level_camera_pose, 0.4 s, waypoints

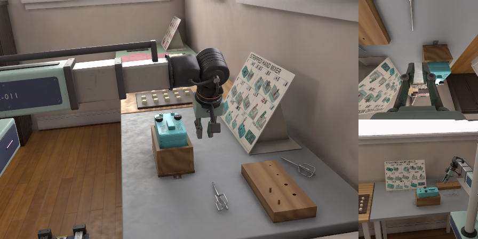R 50 397 923, -7 89 44, -99 0 -15, 19. Base. Camera 562, -2 36 93, 100 5 0
R513599481493589544401500485019 B500500500

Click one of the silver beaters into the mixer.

R519622465492577564401500488019
